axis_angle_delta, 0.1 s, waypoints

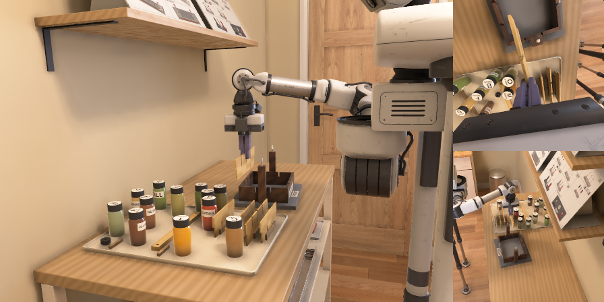R 589 -263 190, 0 0 -100, -100 -3 0, 3. Base. Camera 249 817 422, 34 -92 -19, -94 -34 -4

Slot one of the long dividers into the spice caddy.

position: -0.6 -4.8 2.5; rotation: -0.06 -0.03 -1.00 2.5; gripper: 0.0
base: 0.0 0.0 0.0
